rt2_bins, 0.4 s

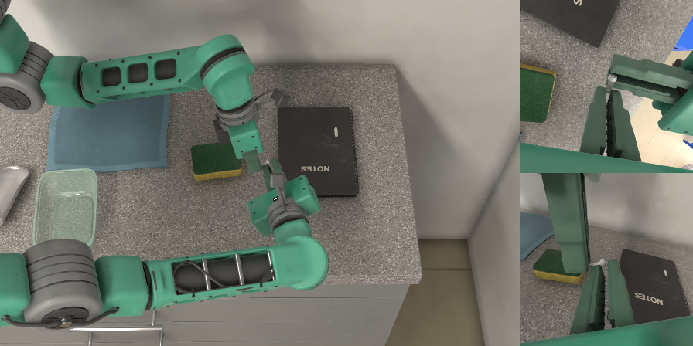R 431 134 115, -20 95 -24, 88 28 37, 7. L 405 118 114, 20 -21 -96, 20 -95 25, 5. Camera 417 -595 1248, 0 53 -85, 100 0 -1

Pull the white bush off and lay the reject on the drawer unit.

0 127 128 129 128 128 128 255 128 128 128 128 128 128 254
